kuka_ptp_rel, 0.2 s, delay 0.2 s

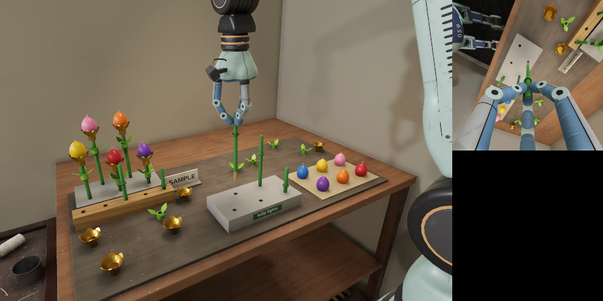R joints 14 2 100 3 69 8, 403 -96 251, 0 0 -100, 92 -38 0, 4, tips 0 -10 146, 9 5 146, -9 5 146. Torso joints 239. Base. Camera 31 407 452, 57 -71 -41, -79 -62 -2

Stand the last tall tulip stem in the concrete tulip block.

PTP_REL {A1 -0.06, A2 0.78, A3 1.47, A4 0.03, A5 -2.23, A6 -0.04}
GRIP(0.0)
